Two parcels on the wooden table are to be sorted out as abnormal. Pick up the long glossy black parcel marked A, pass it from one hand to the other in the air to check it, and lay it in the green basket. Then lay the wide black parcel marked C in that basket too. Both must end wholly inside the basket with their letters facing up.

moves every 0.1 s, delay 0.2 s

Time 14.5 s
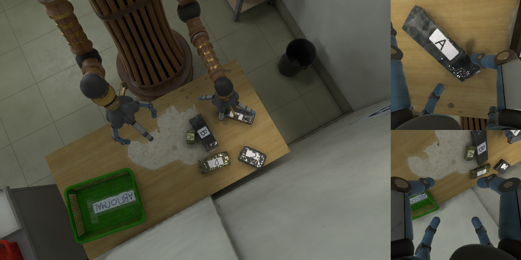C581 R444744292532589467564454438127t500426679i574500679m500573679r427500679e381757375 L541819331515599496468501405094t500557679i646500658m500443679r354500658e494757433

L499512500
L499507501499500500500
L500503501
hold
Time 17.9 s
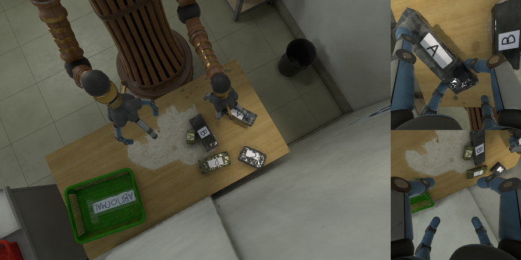C581 R448738293531589467570455445127t500426679i574500679m500573679r427500679e372751362 L538801328518598491452501412061t500540678i624500674m499459678r384500677e494757431

R504492501499496501500e495491486 L493479497499518495500
R505491502499496501500e496491486 L493479497499518495500
R505492503499497501500e496491487 L493480497499518495500
R505492502499497501500e497491487 L493480498499518495500
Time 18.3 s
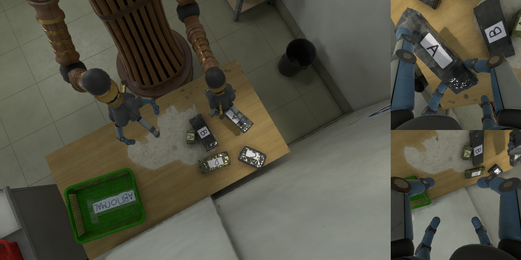C581 R450735293532589467574455450127t500426679i574500679m500573679r427500679e369748356 L535792326522596484430504429061t500540678i623500675m499459678r384500677e493757432

R505492502499497501500e497491487 L494479498499517495500
R505492502499497501500e497491487 L494479497499517495500
R505492502499497501500e498491488 L494479496499518496500
R505491502499497501500e498491488 L493479497499518496500
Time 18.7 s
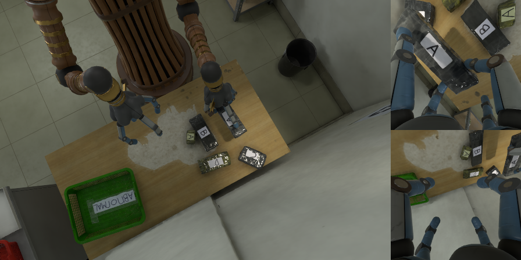C581 R452732293532589467577456454127t500426679i574500679m500573679r427500679e367744351 L532783324523594477413509451061t500540678i623500675m499459678r384500677e493758434

R505491502499496500500e499491488 L493480497499518495500m502540479
R504491502499496500500e499492489 L494480497499518495500
R505492502499497501500e499491489 L494479497499518495500
R505492501499497501500e500490488 L494479497499518496500
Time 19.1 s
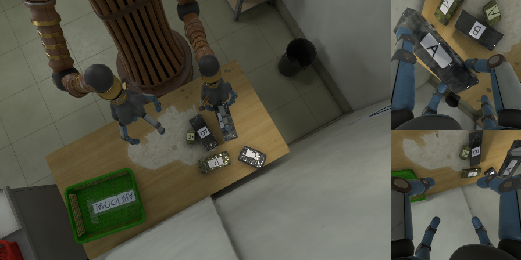C581 R454728293532589467580456458127t500426679i574500679m500573679r427500679e366740346 L529774322522593469404515477061t500540678i623500675m499459678r384500677e494758434

R505492502499497501500e500491489 L493479498499518496500
R505491502499497501500e500491489 L494479498498518496500
R505491502499497501500e501491490 L494479497498518495500
R505492502499497501500e501491490 L494479497499518495500
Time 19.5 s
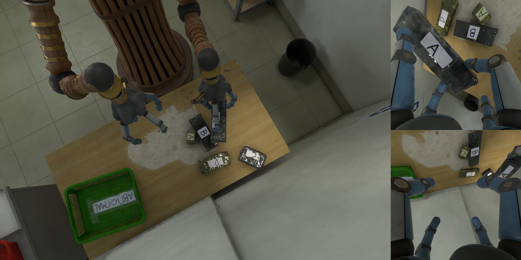C581 R456725293532589468582457463127t500426679i574500679m500573679r427500679e366737341 L526766320519591463403522504061t500540678i623500675m501459678r384500677e495757432

R505492502499497501500e500491490 L494479497499518496500
R505492502499497501500e499490489 L494479497499518496500
R505492502499497501500e497488488 L494479497499518496500
R505492502499496501500e496487488 L494479497499518496500
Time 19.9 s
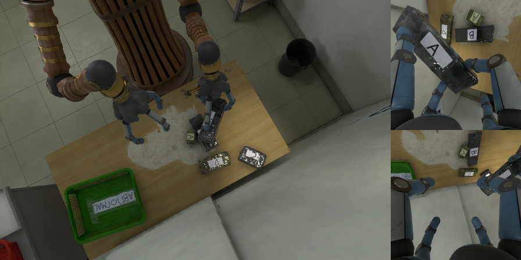C581 R459722293532589468585458467127t500426679i574500679m500573679r427500679e366733337 L523757318514589456409529530061t500540678i623500675m501459678r384500677e496756430

R505491502499496501500e496486488 L494479497499518496500
R505491502499497501500e496486487 L494480497499518496500
R504492502499497501500e496486488 L494479497498518496500
R506493503499497501500e497486488 L494479497498518496500
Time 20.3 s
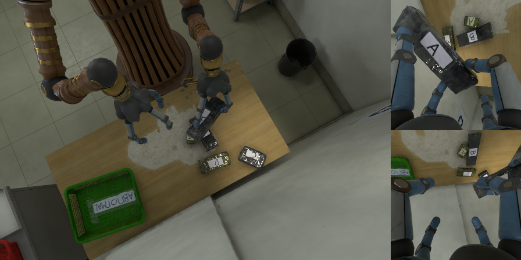C581 R461719294532589468587459472127t500426679i574500679m500573679r427500679e364727332 L520748316507588453424535554061t500540678i623500675m501459678r384500677e499754426

R508493504499497500500e498485488 L495479497499518496500
R514496507499497500500e498481486 L495480498499516496500m499540479
R521500512e499475482 L495483498499514497500
R528504516500499500500e503472481 L497487499499511498500
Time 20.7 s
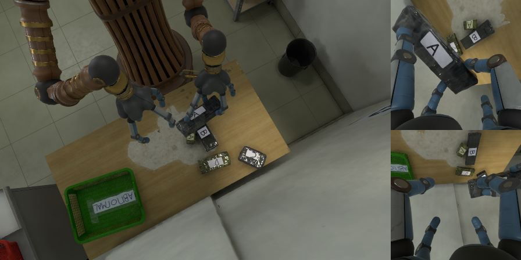C581 R464716294532589468589460477127t500426679i574500679m500573679r427500679e363721327 L517739314500587450444541572061t500540678i623500675m501459678r384500677e503751421

R531507518500499500500e507472482 L499492500500507499500
R525506515e508478486 L499495501
R516504510e506486491
R508502506e503493496 L500499502499500501500
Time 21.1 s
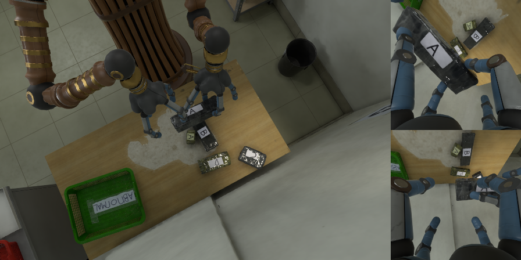C581 R475718299532589468589460479127t500426679i574500679m500573679r427500679e364709319 L515734312495587450459544580061t500540678i623500675m500459678r384500677e506749418

L500498501
hold
hold
R503501502t500501500i499500500m500499500r501500500e501497498
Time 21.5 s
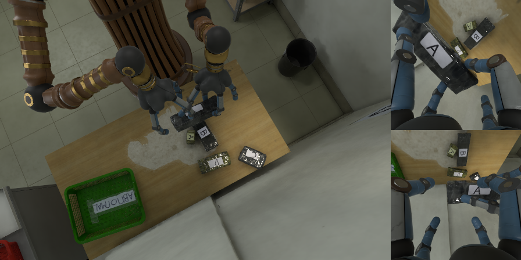C581 R479719302532589468589460479127t500426679i574500679m500573679r427500679e365705316 L515733312495586450459544580061t500540678i623500675m500459678r384500677e506749418

R506503502e502490495
R510507503499501501500e504486492 L500499502
R514510503e510491495
R517513503499501501500e515498498
